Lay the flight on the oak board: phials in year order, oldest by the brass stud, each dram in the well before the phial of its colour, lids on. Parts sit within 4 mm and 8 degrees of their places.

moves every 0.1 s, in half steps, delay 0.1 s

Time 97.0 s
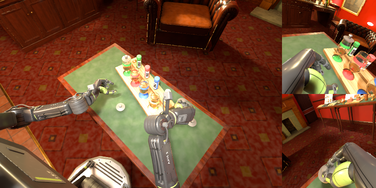C558 R544647332518558580597500478002t515534624i516558625m507545563r490542556l478542551e520654231 L460671363577557530536500407023t515480624i515427625m506456574r490460566l479461559e360661318

R406498548501480502500e472512544 L489540430499510498500
R409500545500480500500e472510541 L493538440499510498500
R424506538500482500500e475510532 L499536453
R444512528501488502500e480508520 L504530468498504501500
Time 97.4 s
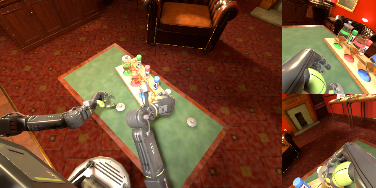C558 R523648343506558581600500492002t515534624i516558625m507545563r490542556l478542551e514657240 L458680349579557524530499404023t515480624i515427625m506456574r490460566l479461559e353663310

R468516515501492502500 L507520483
R484514506 L508512493500502500500
R494510500
R499502498 L502500499
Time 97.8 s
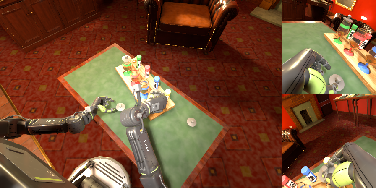C558 R517651346502557582600501497002t515534624i516558625m507545563r490542556l478542551e511659242 L460684346579557523528499404023t515480624i515427625m506456574r490460566l479461559e354664307

hold
hold
hold
hold
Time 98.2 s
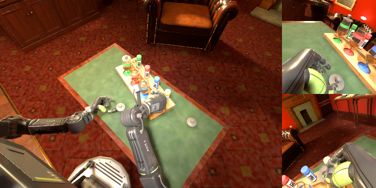C558 R517651346502557582600501497002t515534624i516558625m507545563r490542556l478542551e511659242 L460684346579557523528499404023t515480624i515427625m506456574r490460566l479461559e354664307

R502498496 L502496499
hold
hold
hold
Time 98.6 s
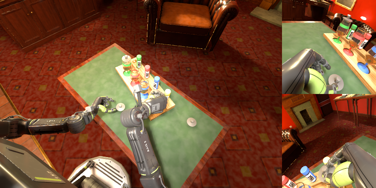C558 R518651346502557582600501497002t515534624i516558625m507545563r490542556l478542551e511659242 L460684346579557523528499404023t515480624i515427625m506456574r490460566l479461559e354664307

R499500498 L506504500t500495500i500505500
R497504497499500498500 L513512502
R497506497 L521520503t500499500i500501500
R497506497 L527526506t500495499i500505499m500500499r500500499
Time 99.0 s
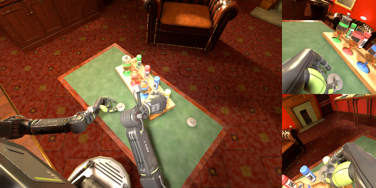C558 R517652346502558582600500497002t515534624i516558625m507545563r490542556l478542551e511659242 L462686347579557523528499404017t515476624i515430625m506456574r490460566l479461559e356665307

R499512498 L527524506t500501500i500501500m500500499r500501500
R499516498 L520518504t501494499i501507499r500500499l500500499
R499514498 L513512502t501489498i501511498m500500497r500500497l500500497
R497508497 L507506502t502484496i502515496m500500497
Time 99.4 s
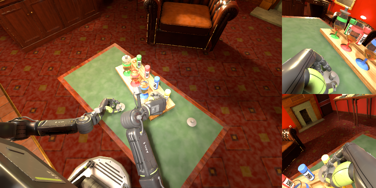C558 R517655346502558582600500497002t515534624i516558625m507545563r490542556l478542551e510660240 L468691348579557523528499404012t515473624i516434625m506457573r490460565l479461559e361667306

L503502500t500504501i499495501m500500501r500500501l500500501
R499500498 Lt499509502i498490502l500500502
Lt499511502i498489502
Lt499504501i499496501m500500501l500500501
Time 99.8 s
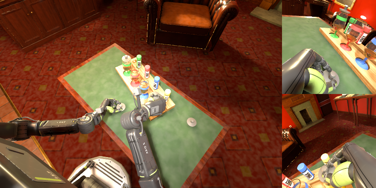C558 R517656345502558582600500497002t515534624i516558625m507545563r490542556l478542551e510660240 L468692348579557523528499404013t515473624i515433625m506457573r490460565l479461559e362667306

Rt502514495i502488496r500501500 Lt500494500i500505500
Rt501505499i501496499
Rt500499500i500501500r500499500 Lt500493500i500507500
Rt500497500i500503500r500499500 Lt500495500i501506500
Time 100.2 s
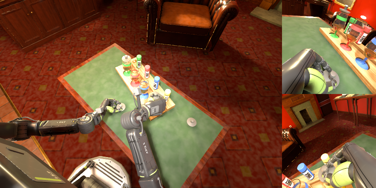C558 R517656345502558582600500497003t515534625i516558626m507545563r490543556l478542551e510660240 L468692348579557523528499404009t515470624i515435626m506457574r490460566l478461559e362667306

Rt500495500i499505500 Lt500496500i501506500
Rt500491499i499510499m500499505r500499504l500498503 Lt500496500i501507500
Rt500493500i499508500m500499504l500499503 Lt500498499i500504499
Rt500496500i500505500m500499508r500499507l501498506 Lt501491497i502510496m500500498r500500499l500500499
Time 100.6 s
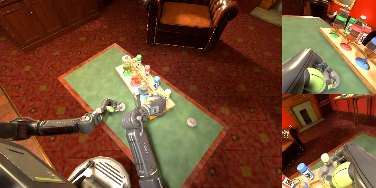C558 R517656346502558582600500497013t515527624i515566625m507544565r490541558l478541552e510660240 L468692348579557523528499404004t515467625i516440627m506457574r490460566l478461559e362667306

Ri500501500l501499503 Lt502485495i503515494m500500497r500500497l501500497
Rt500501500m500501504r500499503l500500502 Lt502482494i503516494m500500497
Rm500500502r500500502l500500502 L499496498t502482494i502516494m500500497r500500497l501499497
R499492493m500500502r500500502 L499490498m500500497r500500497l501499498
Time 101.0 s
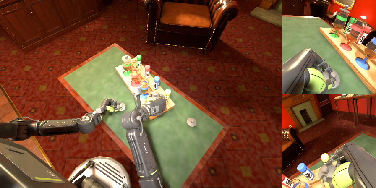C558 R517656346502558582600500497017t515525624i515569625m507544571r490540563l478540556e510660240 L468692348579557523528499404002t515466624i517442625m506456571r490460563l479461557e362667306

R499488487 L499482498m500500497l500500498
R499480477m500500502r500500502l500500502 L499468498m500500497r500500497l500500498e499494514
R499472469 L499456498
R499468466 L499452498m500500497r500499497l500499498
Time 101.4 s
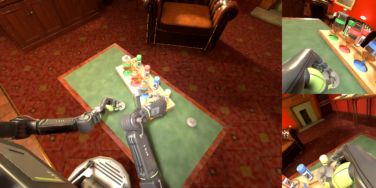C558 R517653342502558582600500497016t515525624i515569625m507543573r490540566l478539559e510660238 L468687348579557523528499404002t515466624i516442625m507456568r490460560l479460554e362666307

R499468469e515492490 L500454500
R499476474 L502464499m500500497l500499498
R500484484 L502476499r499499498
R499492493 L499488498
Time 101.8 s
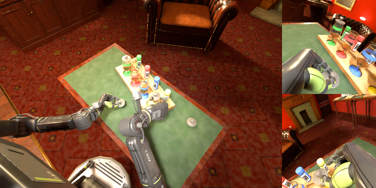C558 R517648336502558582600500497016t515525624i515569625m507543574r490540566l478539559e513659235 L468679348579557523528499404002t515466624i516442625m507456564r490459557l478459552e363666309

Lm500499498r500499499l500499499
hold
Lm500499499r500498499
Rt500495500i500505500 L499496498
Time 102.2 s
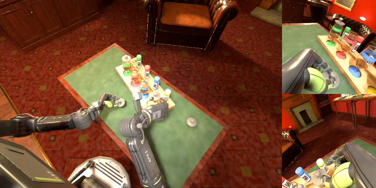C558 R517648336502558582600500497016t515525624i515569625m507543574r490540566l478539559e513659235 L468678348579557523528499404002t515466624i516442625m507455562r490458556l478458551e363666309

R506504495500502500500 L501488502
R515510490500504500500 L504476507
R531522484500508500500i500501500 L509456516500498500500e520494523
R547532478500512500500 L513434523500496500500e532490530
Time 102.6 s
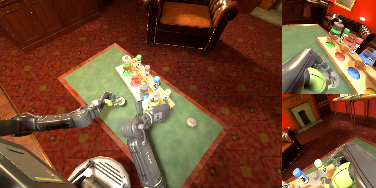C558 R520649335504558581600500495023t515521624i515573625m507543574r490540566l478539559e513659234 L469675350579557523528499404002t515466624i516442625m507455562r490457555l478458551e364665310

R561544470500516500500 L518414532499494498500e547486536
R572552464500518500500 L522408540499494498500e557482541
R578556461499520498500 L528410550500494500500e564476545
R576554462500520497500 L530422559500494500500e562470544
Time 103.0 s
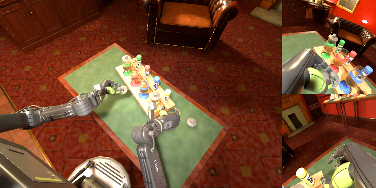C558 R535660328514558580598500483023t515521624i515573625m507543574r490540566l478539559e515659224 L473657358578557526532499405002t515466624i516442625m507455562r490457555l478458551e373662318

R576554462502520499500 L534448569500494500500e554470538
R576554462500520500500 L535474576500494500500e547472533
R572554466500520500500 L537490582500494500500e544472528
R566550472499520498500 L539496583499494498500e544470526
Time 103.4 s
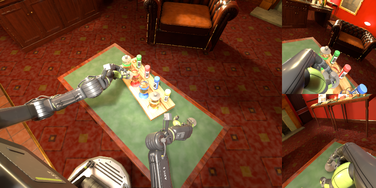C558 R553672320526558577595500468023t515520624i515573625m507543574r490540566l478539559e516658216 L482648374577557529536499407002t515466624i516442625m507455562r490457555l478458551e385656326

R554544482499516498500 L534504572e537474518
R540536491500510500500 L524514551500496500500e526482512
R523524499502506499500 L512516529
R510512505 L502516511502498499500
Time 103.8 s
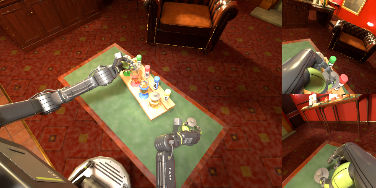C558 R565682317534558574591499459023t515521624i515573625m507543574r490540566l478539559e515658216 L489650388576558531539498408002t515466624i516442625m507455562r490457555l478458551e393651331

R501504504 L496508501
L496502498
hold
hold
hold
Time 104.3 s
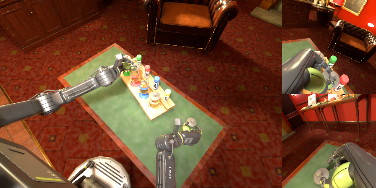C558 R565683318535557574591499458023t515520624i515573625m507543574r490540566l478539559e515659217 L489652389576557532540498408002t515466624i516442625m507455562r490457555l478458551e394651330

R497496500
R496496501 L496498498
R496494501 L494498500
hold
R497496500500502500500
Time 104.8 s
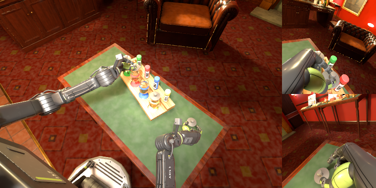C558 R565683318535557574591499459023t515520624i515573625m507543574r490540566l478539559e514659217 L489652389576557532540498408002t515466624i516442625m507455562r490457555l478458551e393651330

hold
hold
R501504504t500505500i500496500 L497502500
R505512512 L496504498
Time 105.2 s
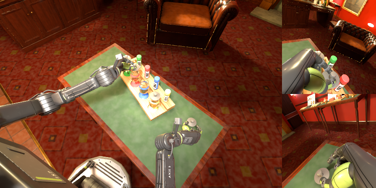C558 R565683318535557574591499458023t515521624i515573625m507543574r490540566l478539559e514659218 L489652389576557532540498408002t515466624i516442625m507455562r490457555l478458551e393651330

R509520522499500498500i500496500 L496506498
R508526527t500504499i500496499r500500499e499502533 L496506498
R510524526t500499500i499500500 L497512500
R507518520t500506499i500495499m500500499l501500499 L497516500
